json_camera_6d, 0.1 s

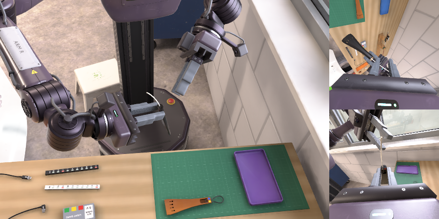R -19 4 732, 84 -17 51, 44 78 -45, 17. L 32 -44 684, -45 89 -6, 20 4 -98, 24. Camera 836, 3 -64 -77
{"right": {"position": [-0.019, 0.004, 0.732], "rotation": [0.319, -0.605, -0.730, 0.437, 0.777, -0.453], "gripper": 0.017}, "left": {"position": [0.032, -0.044, 0.684], "rotation": [0.869, 0.455, 0.195, 0.200, 0.039, -0.979], "gripper": 0.024}}

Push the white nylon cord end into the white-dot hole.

{"right": {"position": [-0.020, 0.004, 0.732], "rotation": [0.318, -0.605, -0.730, 0.438, 0.777, -0.453], "gripper": 0.000}, "left": {"position": [0.034, -0.045, 0.681], "rotation": [0.925, 0.381, 0.001, 0.071, -0.169, -0.983], "gripper": 0.024}}
